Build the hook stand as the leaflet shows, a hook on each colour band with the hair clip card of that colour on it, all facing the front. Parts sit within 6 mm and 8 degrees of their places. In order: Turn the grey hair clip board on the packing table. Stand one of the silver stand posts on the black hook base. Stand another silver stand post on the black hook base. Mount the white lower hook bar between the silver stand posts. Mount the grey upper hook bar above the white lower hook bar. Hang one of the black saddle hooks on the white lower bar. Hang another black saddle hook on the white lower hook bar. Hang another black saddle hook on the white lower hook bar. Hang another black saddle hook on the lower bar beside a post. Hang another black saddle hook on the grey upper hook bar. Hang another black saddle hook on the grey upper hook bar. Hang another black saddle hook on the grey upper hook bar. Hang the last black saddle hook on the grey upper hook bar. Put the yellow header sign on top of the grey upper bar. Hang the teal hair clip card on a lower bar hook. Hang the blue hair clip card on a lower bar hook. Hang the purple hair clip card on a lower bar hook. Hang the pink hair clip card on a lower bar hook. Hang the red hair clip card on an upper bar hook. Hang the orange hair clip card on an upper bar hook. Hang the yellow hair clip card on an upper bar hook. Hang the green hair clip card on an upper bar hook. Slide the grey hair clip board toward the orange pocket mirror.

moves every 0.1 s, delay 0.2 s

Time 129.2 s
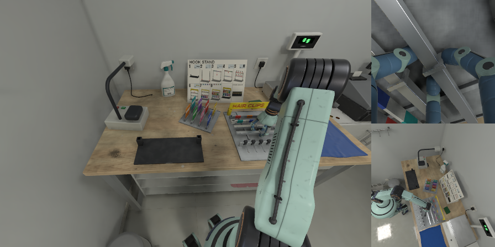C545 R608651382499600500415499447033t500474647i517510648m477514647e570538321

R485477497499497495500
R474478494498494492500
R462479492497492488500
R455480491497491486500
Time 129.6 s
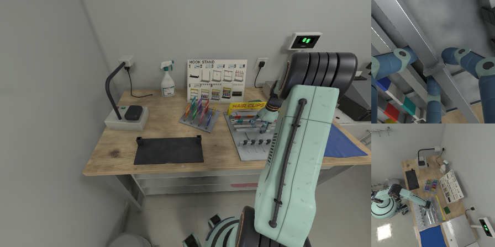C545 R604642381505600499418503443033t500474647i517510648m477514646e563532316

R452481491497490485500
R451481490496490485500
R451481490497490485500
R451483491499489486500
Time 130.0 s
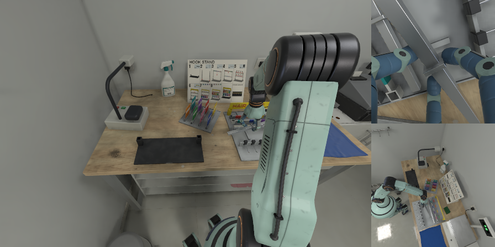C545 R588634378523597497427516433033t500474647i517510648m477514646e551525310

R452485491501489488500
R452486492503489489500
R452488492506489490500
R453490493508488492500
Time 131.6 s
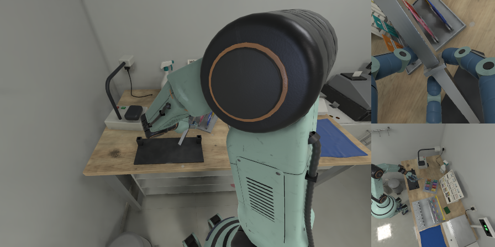C545 R504614367548555568505576435033t500474647i517510648m477515646e520517285

R454493495512487495500
R454494495512487494500
R454494495512487494500
R454493495512486494500
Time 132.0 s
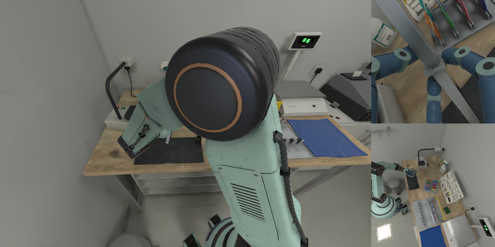C545 R483611365537538585524585452033t500474647i517511648m477515646e510521286

R454493495512486494500
R455493496512487494500
R460495496511488495500
R465496496510489496500
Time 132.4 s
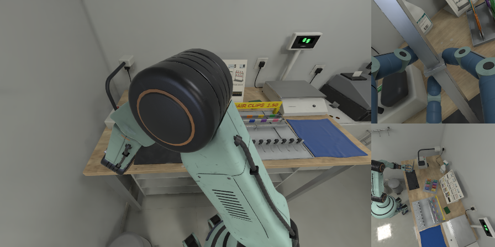C545 R460607363519516597541588477033t500474646i517511648m477515646e497528286

R477496498507493497500
R486497499504496498500
R494499500502497499500
hold
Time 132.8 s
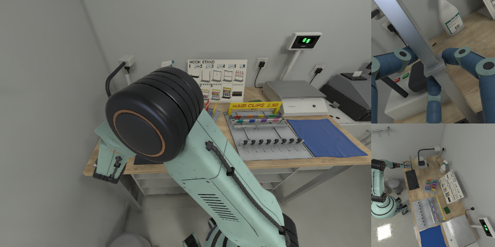C545 R447605362507504600547588493033t500474646i517511648m477515646e492532286

hold
hold
R498500500
R495501500500499500500
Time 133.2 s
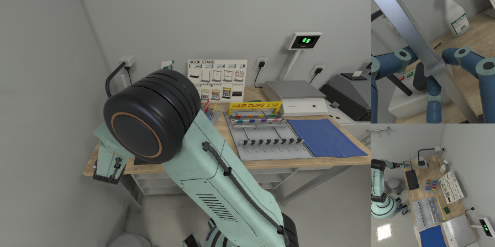C545 R445605362505502600548587496033t500474646i517511648m477515646e491532286

R490503500500498499500
R487504500500497499500
R488507500500497499500
R492509500500498499500
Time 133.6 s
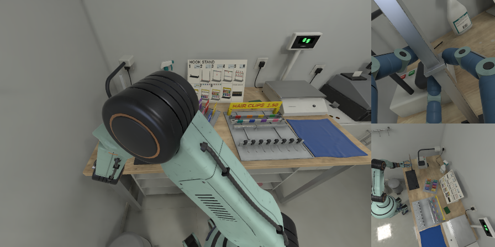C545 R442605362503502600549587497033t500474646i517511648m477515646e490534286

R496510500
R499512500
R500516500
R500519500
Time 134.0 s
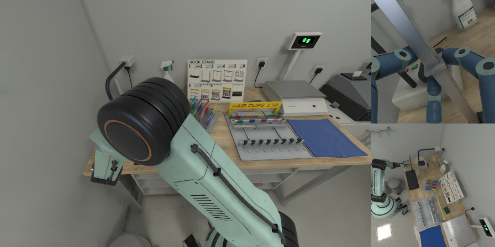C545 R439609362501502600550587498033t500474646i517511648m477515646e487536287

R500521500
R500520500
R500515499
R500509499
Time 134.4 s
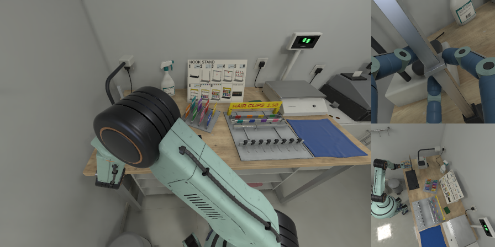C545 R439618362501502600550587498033t500474646i517511648m477515646e482542289

R500504500
hold
hold
Rt500487500i506503500m490506500
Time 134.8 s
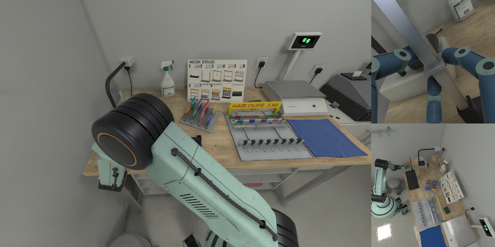C545 R439621362501502600550587498032t500474646i517510648m477515646e480544290

Rt500484500i508505499m489506500
Rt500484499i507505498m490506499
Rt500491499i509505499m491505499
Rt500499500i511506500m497501500
Rt500503501i510505501m499499501
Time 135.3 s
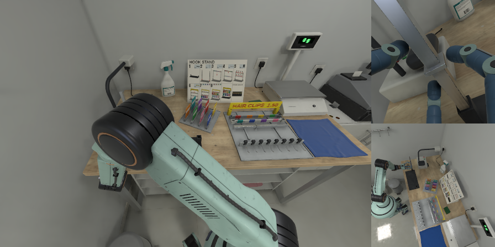C545 R439622362501502600550587498054t500460646i523514647m468520646e480544290

Ri506503500m501498501
hold
Rt500501500m501499500
hold
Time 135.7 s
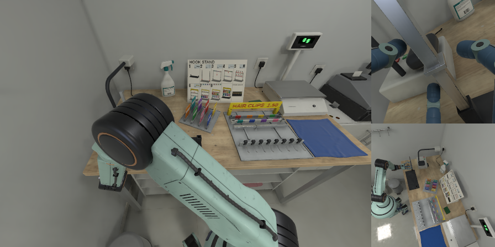C545 R439622362501502600550587498064t500459647i533519647m465521646e480544290

hold
R500500496t500504499i496498499m504498499
R500500491t500512497i485491496m515491496
R501500484t500505499i494496499m506496499
R504500480499501501500t500513497i484491495m516491495
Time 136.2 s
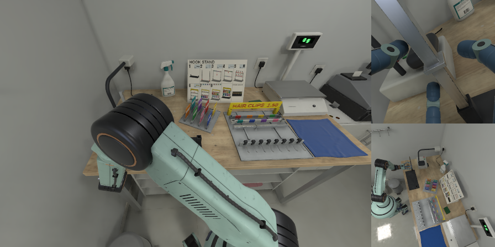C545 R439622361500502600550587498059t500462646i532518646m468519646e480544289

R513501484497504502500t500495502i507504502m493504502
R524502493495507503500
R534503502492510505500
R541503508489512507500
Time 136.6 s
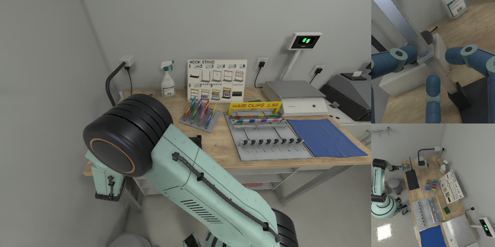C545 R443622354504505600548588494042t500469645i524514645m476514645e481542286

R544503511488513508500
R545504511488513507500
R545504511489513507500
R545503511489513507500
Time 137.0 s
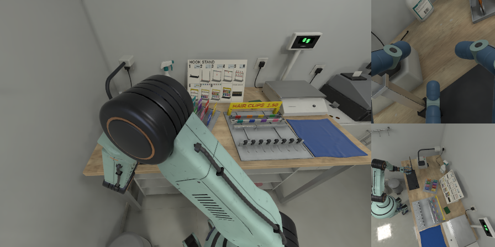C545 R461624357520521596536589473057t500464647i531518646m468518646e489535287

R544503511488513507500
R545503511488513507500
R545503511489513507500
R545503511488513507500
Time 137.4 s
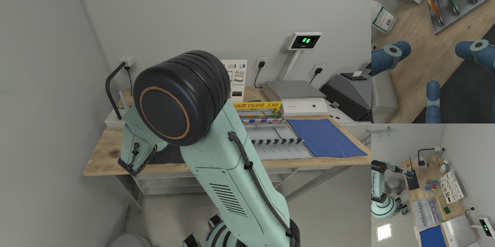C545 R482626362534540585519586452057t500464647i531518646m468518646e501527289

R544503511488513507500
R545504512489513507500
R545504512489513507500
R546503512488513507500
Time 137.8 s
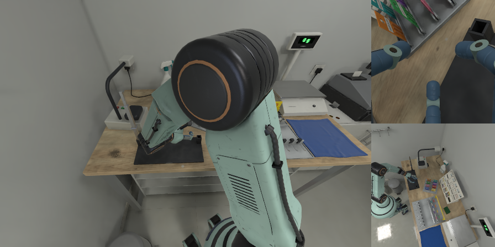C545 R504628367545560567496576435057t500464647i531518646m468518646e516520291

R546503512488512507500
R545503511489512507500
R544503511489513507500
R545504512489513507500
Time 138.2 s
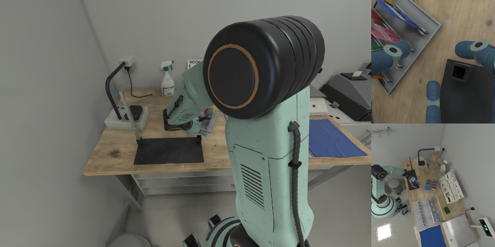C545 R522630371548574548477563426057t500464647i531518646m468518646e523518292

R546504512489512506500
R545503512489512506500
R546504512489513507500
R547504512489513507500
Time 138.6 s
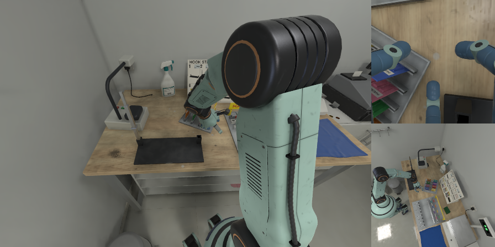C545 R542632375546585526457547423057t500464647i531518646m468518646e529519297

R546504512489512507500
R546505512489512507500
R546505512491511507500
R546506513494511508500
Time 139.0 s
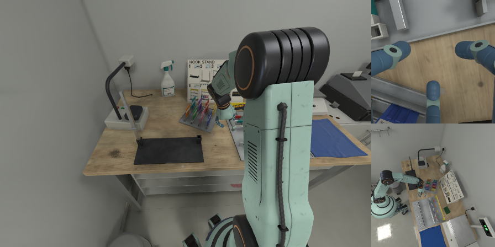C545 R562634380538592502437527427057t500464647i531518646m468518646e537524307

R545507513497510509500
R546508514500508511500
R546509515503507512500
R545510515506506512500
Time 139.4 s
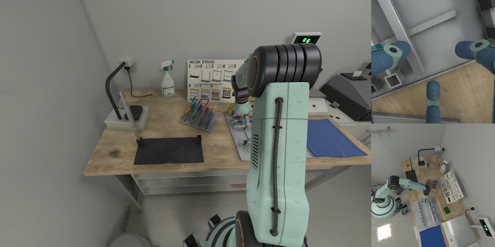C545 R582637386524596489424512436057t500464647i531518646m468518646e548532318

R540510513507505512500
R534508512507504510500
R523505508506503507500
R515503505504502504500
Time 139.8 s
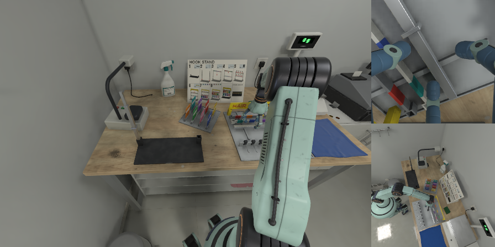C545 R600642392505600495417501444057t500464647i531518646m468518646e563539324

R507502502502501502500
R501501500
hold
hold
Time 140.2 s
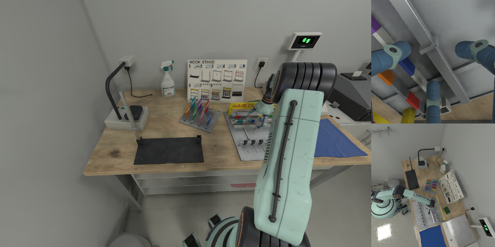C545 R606643394499600500416499446057t500464647i531518646m468518646e569542325

R500504500
R500509500
R500515500
R500518500
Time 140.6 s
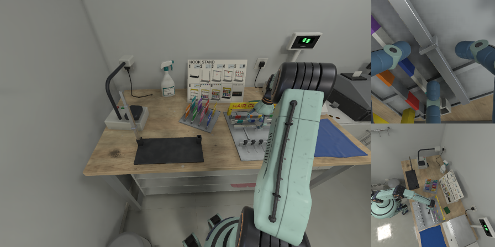C545 R606644395499600500416499446057t500464647i531518646m468518646e569542325

R500516500
R500511501
R499505500
hold
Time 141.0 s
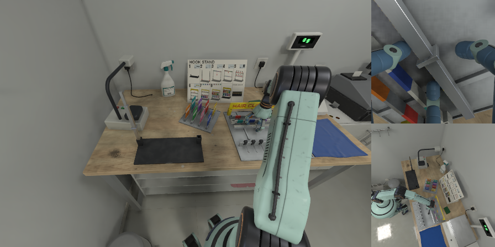C545 R606651394499600500416499446057t500464647i531518646m468518646e570545327

hold
hold
Rt500510500i493496502m509495500
Ri491495501
Ri490494500
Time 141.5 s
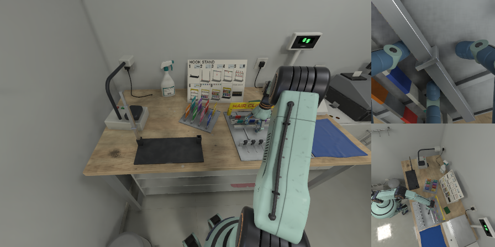C545 R605652394499600500416499446057t500464647i531518646m468518646e570546327

Rt500504500i488493498
Ri488493497
Rt500502499i488493497
Ri488493496
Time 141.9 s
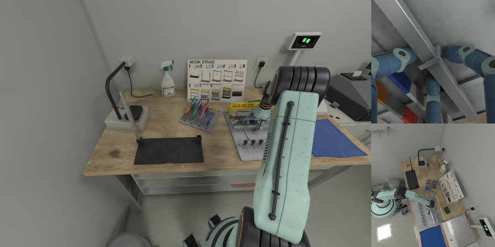C545 R605652394499600500416499446034t500474647i519511647m477514646e570546327

Rt500501499i488493496
Rt500501499i488493495m501500501
Rt500501499m502501501
Rm504503501
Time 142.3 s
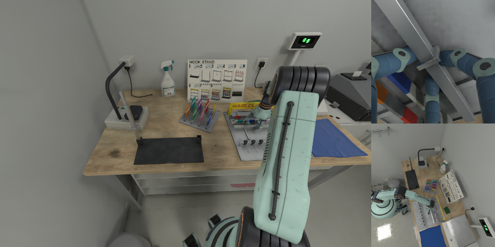C545 R605652394499600500416499446029t500473647i512507646m476512646e570546327

Rt500503499m506504499
Rt500504499m507505498
R500497500
R500492500
R500485500500501500500
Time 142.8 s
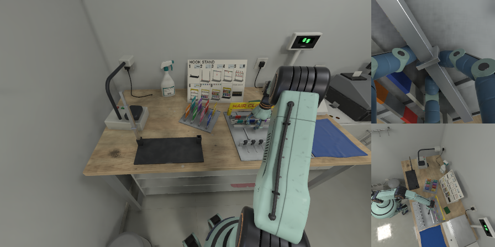C545 R605652394499600500416499446029t500473646i511507646m476512647e570546327

R498481499499503500500
R492480497495508502500
R486481494491514504500
R480484492488520505500
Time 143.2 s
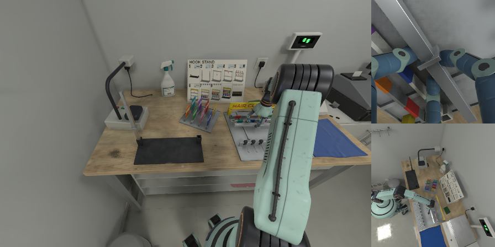C545 R605646394499600499415499448029t500473646i512507647m477514647e569543326

R475486490485525506500
R473487489484527507500
R473488488484528508500
R474488488484528508500
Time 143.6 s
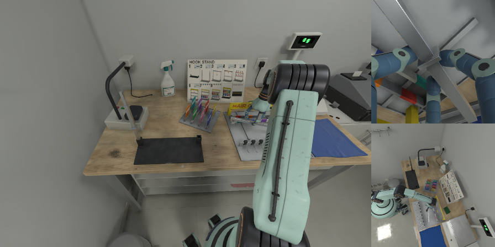C545 R596639391490598484404486476029t500473646i512507647m477514647e568544327

R474488488483527507500
R473488488483527508500
R473488488483528508500
R474487487484528508500
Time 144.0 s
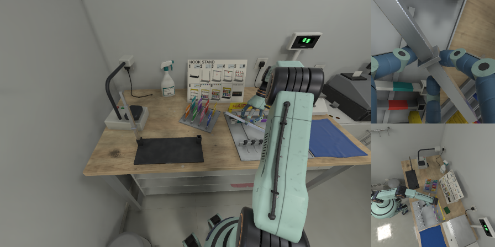C545 R582632384467589468407475527029t500473646i512507647m477514647e569547329

R474487487484528508500
R473488486483528508500
R474488486483528508500
R474488487483527508500
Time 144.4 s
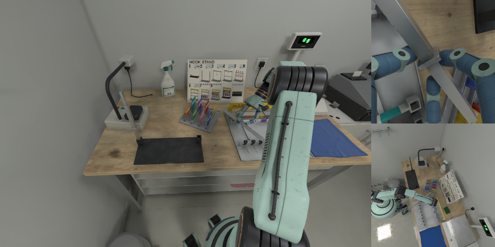C545 R572627380447578467426477564029t500473646i512507647m477514647e569545327

R473488489482526508500
R472488491480524508500
R473488493479522509500
R473489496477520509500
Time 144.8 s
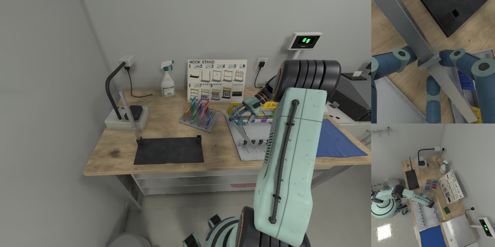C545 R559621374427563474460492591029t500474646i512507647m477514647e568540323

R472490498475518510500
R471490499474516511500
R471490500474515512500
R472490500473515512500
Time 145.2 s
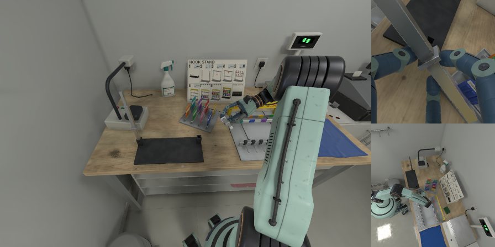C545 R546615372413544480489522597029t500474646i512507647m477514647e567538322

R472489500473514512500
R471489500473514512500
R472490500474514511500
R475491500477513510500
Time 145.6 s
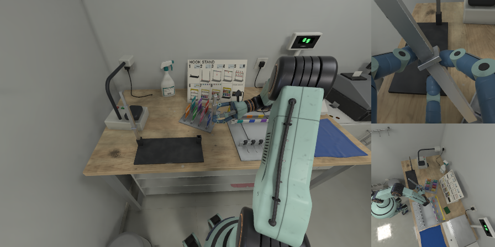C545 R532609373402518489503563577029t500474646i512507647m477514647e563538323

R479492500480511509500
R486494500486508506500
R491497500492504503500
R496498500496502502500
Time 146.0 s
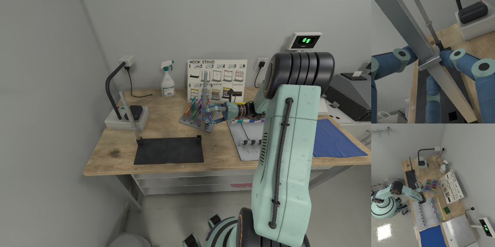C545 R522605373400504502504584553029t500474646i512508647m477514647e560536321

hold
hold
hold
R500502497501500500500
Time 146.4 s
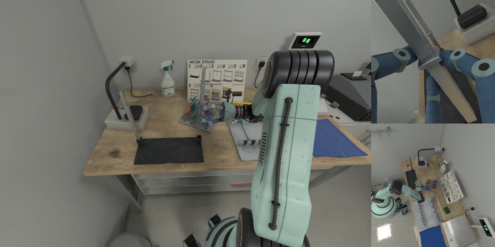C545 R520604373400501506503589546029t500474646i512508647m476514647e559535321

R500504494
R500507490501499501500
R500510487502498501500
R500512488502498501500
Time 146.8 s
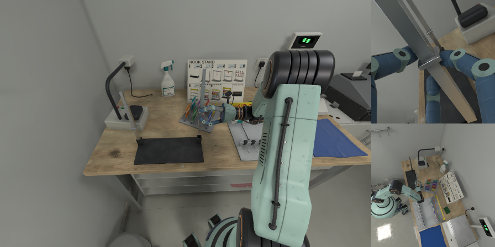C545 R520606371400500505503588548029t500474646i512508647m476514647e559535321

R500512490
R500512494501499500500
R500513498
R499517500500499500500
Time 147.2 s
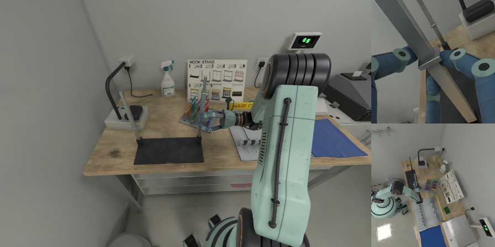C545 R520611366400499504501587549029t500474646i512508647m476514647e560537322

R499520500
R500521500
R500521500
R500517500
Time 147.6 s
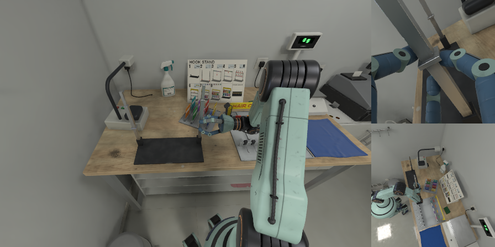C545 R520620366400499503501587550029t500474646i512508647m477514647e562543328

R500511500
hold
hold
hold
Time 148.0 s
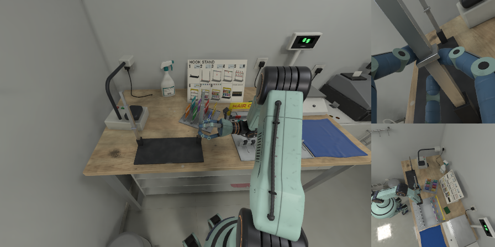C545 R520624366400499503500587550029t500473646i514505647m477513646e563547331

Rt500483500i508505499m489506500
Rt500484499i507504499m490506499
Rt500484499i507504499
Rt500495500i509506500m491505500
Rt500502501i510508501m496502501
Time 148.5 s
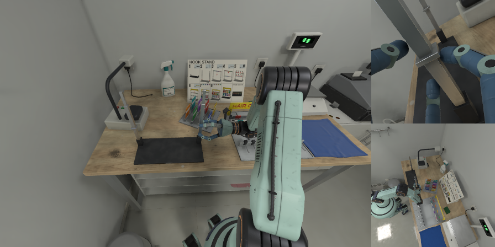C545 R520625366400499503501587550048t500459646i519508646m470518646e563547330

Rt500505501i511509501m498501501
Ri510507501m501499500
Ri506505500m501499500
hold
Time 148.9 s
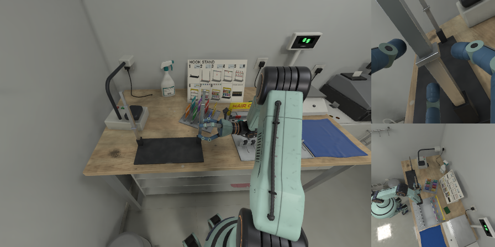C545 R520625366400499503501587550061t500460647i530516646m465520647e563547331

hold
R504501500t500512500i490494500m510494500
R509501500i490494500
R517500500t500513500i490494500m510494500
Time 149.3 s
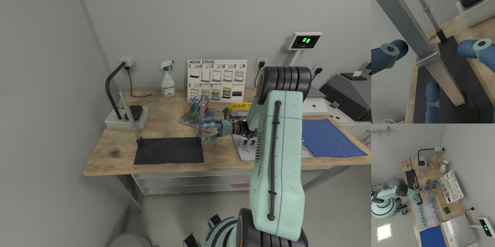C545 R520625366400499503501587550062t500461647i534519646m466520646e563547330

R524500502501499498500t500508500i490494500m510494500
R532502507504496493500t500503499i497499499m503499499
R539504513507493488500t500513495i485491493m515491493
R545506520510489482500t500523489i474485484m526485484
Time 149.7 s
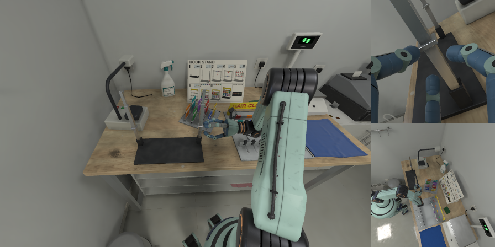C545 R529625367400502501502586551033t500476647i521512647m478512647e567548330

R548508524513486478500t500502501i499499502m501500502
R549509525514486476500t500497502i502502503m498502503
R549508526515486475500t500490505i511507507m490507507
R550508526515485475500
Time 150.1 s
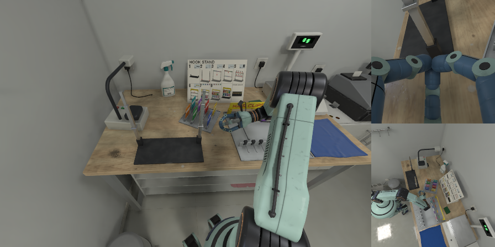C545 R549629375406530486514574566006t500487643i509505642m490505642e573550329

R550508526515485475500
R549509526515486475500
R548509526515485474500
R548509525515485474500
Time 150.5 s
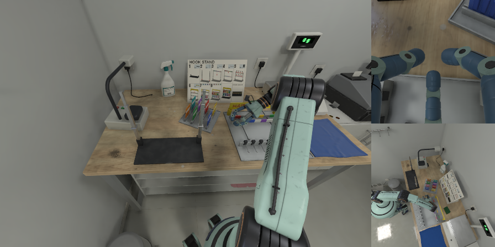C545 R572634386428566478520550584023t500481646i517510646m483510646e577554331

R548509525515485475500
R548509525515485475500
R546509524514486475500
R541508521513487477500
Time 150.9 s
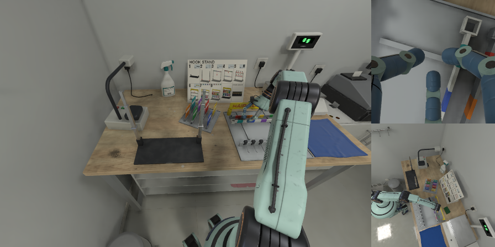C545 R594639397462591484513523597024t500480646i517510646m483510646e578559333

R534507518511489481500
R523505513508492486500
R514504508505495491500
R506502504503497495500
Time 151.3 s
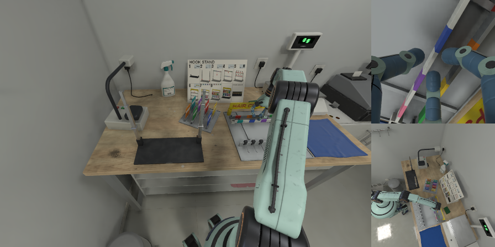C545 R612643406493600496499504600024t500480646i517510646m483510646e578559333

hold
hold
hold
R500504500
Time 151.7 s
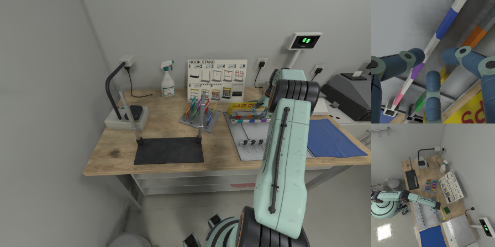C545 R615643408499600500496500600024t500480646i517510646m483510646e577557333

R500508500
R500514499
R500518499
R500516499
